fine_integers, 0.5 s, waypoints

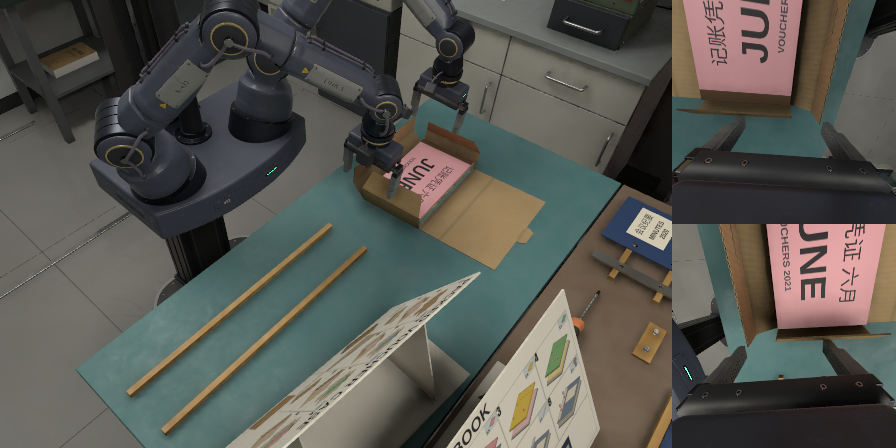R 405 149 83, -9 0 -100, 99 5 -9, 110. L 391 426 82, -8 0 -100, -100 -5 8, 110. Base. Camera 935 -561 902, -45 51 -74, 75 66 0
40541,14921,8289,-21185,-22281,1053,11000,39100,42575,8247,22398,-21200,-957,10966,0,0,0

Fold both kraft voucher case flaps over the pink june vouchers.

40362,18032,6393,-21166,-22280,1017,11000,39341,39546,6460,22368,-21187,-939,10966,-7,-9,-3
